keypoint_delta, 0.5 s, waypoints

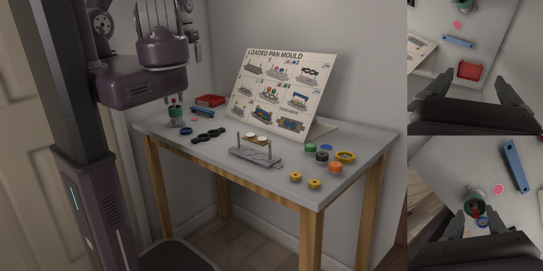R -158 337 1173, 0 100 -1, 95 0 31, 50. L -82 215 1372, 0 100 1, -74 0 68, 94. Base. Camera 449, -4 40 92, 99 10 0

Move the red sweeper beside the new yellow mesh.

R500500501538500511462499487 L500500500
